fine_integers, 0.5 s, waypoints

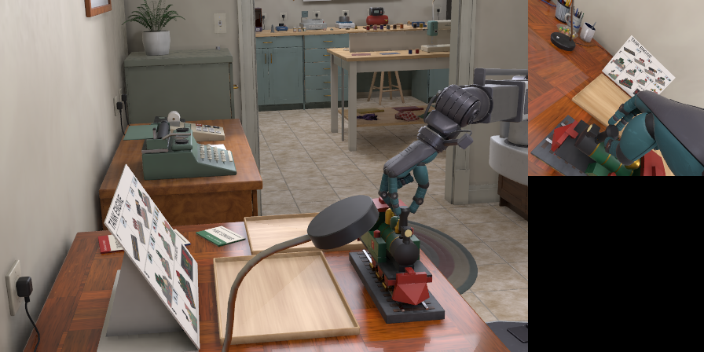R 642 444 208, 0 0 -100, 99 -12 0, 19, tips 15 30 121, 24 64 122, 6 64 122, -8 29 64, -17 31 56. Base. Camera 1218 1713 659, -21 -94 -26, -97 23 -3
64231,44371,20846,-23502,-20804,5,1915,1500,2963,12148,2425,6370,12248,568,6386,12222,-824,2863,6363,-1730,3147,5604,0,0,0

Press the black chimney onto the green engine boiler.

64204,44378,20055,-23512,-20813,114,437,1780,4896,11403,2232,5275,11949,553,5427,11832,-865,2896,6242,-1675,3146,5672,-20,-10,0
